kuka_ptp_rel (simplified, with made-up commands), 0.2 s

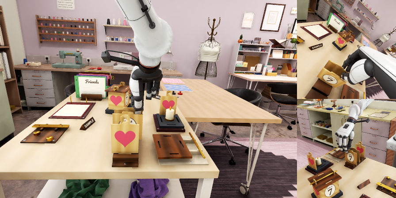R joints 36 12 116 48 35 -92, 583 -228 969, 8 1 -100, 100 3 8, 12, tips 22 50 177, 34 83 178, 9 83 178, -14 57 94, -30 55 84. Torso joints 505. Base. Camera 14 -219 1194, 95 -8 -31, -6 -100 5

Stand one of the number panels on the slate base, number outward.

GRIP(0.6)
SET_thumb({thumb_x 0.0, thumb_y 3.0, thumb_z 0.0})
SET_index({index_x 0.0, index_y -3.0, index_z 0.0})
SET_middle({middle_x 0.0, middle_y -3.3, middle_z -0.6})
